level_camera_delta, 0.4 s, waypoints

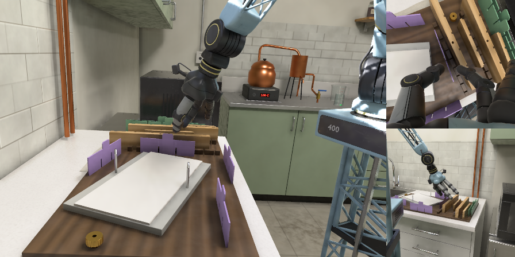R -21 213 833, -36 90 24, 44 -6 90, 27, tips 0 -26 176, 30 125 157, 0 24 178, -30 124 157. Camera 331, 2 26 96, 100 -6 0

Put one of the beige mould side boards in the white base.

R462512641500448508501t500501500i500499500m500499500r500500501
